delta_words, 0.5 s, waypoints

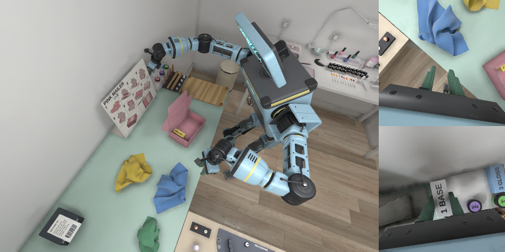R -209 905 1079, -34 93 13, 35 0 94, 33. L 132 881 344, -27 96 -4, -16 0 99, 30. Base. Camera 1037, 6 82 56, 100 -8 0

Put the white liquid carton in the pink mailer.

R right 115 up 34 near 62 cw 1 tipright 1 close 5 L right 0 B500500500
